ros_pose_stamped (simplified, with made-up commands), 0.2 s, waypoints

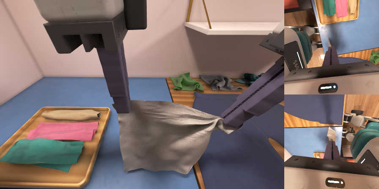R 336 -138 237, 4 31 -95, -100 7 -2, 3. L 312 68 268, 8 -3 -100, 99 12 8, 2. Base. Head 8 36. Camera 156 12 407, 80 11 -59, 14 -99 0
right_pose: {position: {x: 0.3356, y: -0.1381, z: 0.2375}, orientation: {x: -0.675, y: 0.720, z: 0.104, w: 0.122}}
right_gripper: {position: 0.0028}
left_pose: {position: {x: 0.3124, y: 0.0677, z: 0.2681}, orientation: {x: 0.664, y: 0.746, z: 0.014, w: 0.041}}
left_gripper: {position: 0.0020}
base: {forward: 0.0000, left: 0.0000, turn_left: 0.000}
head: {pan: 0.138, tilt: 0.627}

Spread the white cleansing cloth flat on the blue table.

right_pose: {position: {x: 0.3320, y: -0.1397, z: 0.2356}, orientation: {x: -0.677, y: 0.719, z: 0.104, w: 0.119}}
right_gripper: {position: 0.0035}
left_pose: {position: {x: 0.3102, y: 0.0664, z: 0.2665}, orientation: {x: 0.664, y: 0.746, z: 0.012, w: 0.039}}
left_gripper: {position: 0.0030}
head: {pan: 0.137, tilt: 0.627}
